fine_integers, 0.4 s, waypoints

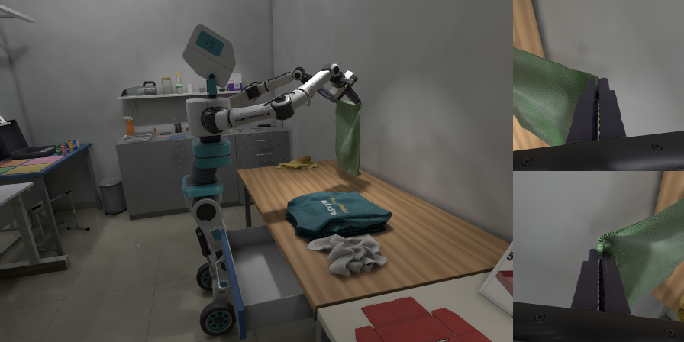R 769 -229 1261, 75 30 -59, -65 16 -75, 3. L 774 15 1258, 76 -23 -60, 63 10 77, 4. Base. Camera -79 -1556 1381, 22 93 -29, 97 -24 -5
76882,-22867,126078,-15651,15921,-4388,338,77359,1526,125842,16185,15921,5392,368,0,0,0

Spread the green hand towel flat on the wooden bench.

76453,-23277,124741,-15745,16019,-4336,503,77178,2009,124509,16294,16055,5275,523,0,0,0
